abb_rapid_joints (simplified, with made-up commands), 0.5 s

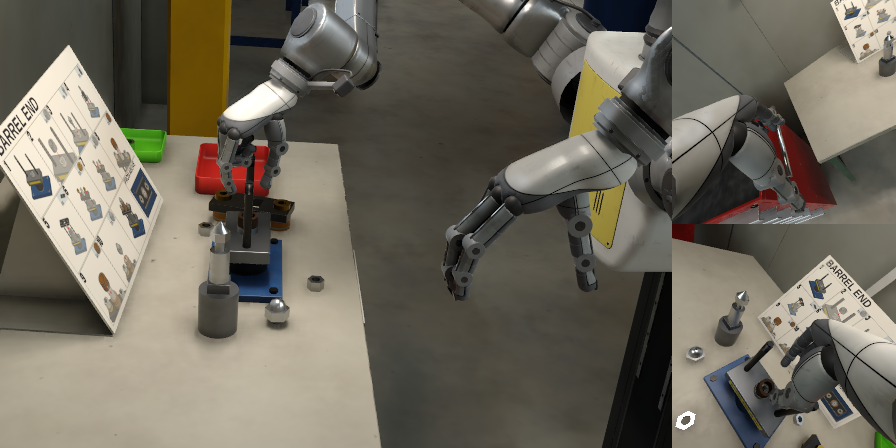R joints 112 53 -107 122 62 -50 87, 624 -35 150, 0 0 -100, 94 35 0, 23, tips 14 24 134, 17 78 136, 7 47 80, -11 44 71. L joints -8 88 54 123 95 -98 30, 417 530 319, 0 0 -100, -100 0 0, 104, tips 9 10 133, 25 -112 135, 7 -113 135, -11 -113 131. Torso joints 589. Base. Camera 725 1292 750, -16 -88 -44, -99 13 8
T_ROB_R: MoveAbsJ [111.8,52.7,-107.3,121.7,61.7,-49.6,87.0], v10, fine, tool0;
T_ROB_R: g_MoveTo 23.0;
T_ROB_R: Set_thumb [14.1,23.6,134.1];
T_ROB_R: Set_index [16.6,78.2,135.9];
T_ROB_R: Set_middle [6.8,47.3,80.4];
T_ROB_R: Set_ring [-10.7,43.6,71.1];
T_ROB_L: MoveAbsJ [-7.5,87.6,54.0,122.7,95.2,-98.4,29.8], v10, fine, tool0;
T_ROB_L: g_MoveTo 103.7;
T_ROB_L: Set_thumb [8.8,9.9,133.1];
T_ROB_L: Set_index [24.9,-112.5,134.8];
T_ROB_L: Set_middle [6.5,-112.6,135.3];
T_ROB_L: Set_ring [-11.4,-113.3,131.3];
Set_torso [588.7];
Set_base [0.0,0.0,0.0];

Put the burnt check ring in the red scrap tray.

T_ROB_R: MoveAbsJ [109.8,52.4,-108.1,122.0,58.5,-49.4,88.6], v40, fine, tool0;
T_ROB_R: g_MoveTo 22.7;
T_ROB_R: Set_thumb [14.6,23.5,134.1];
T_ROB_R: Set_index [16.5,78.3,135.9];
T_ROB_R: Set_middle [6.7,47.3,80.5];
T_ROB_L: MoveAbsJ [-7.5,87.6,54.1,122.8,95.2,-98.4,29.8], v10, fine, tool0;
Set_base [0.1,-0.1,0.0];
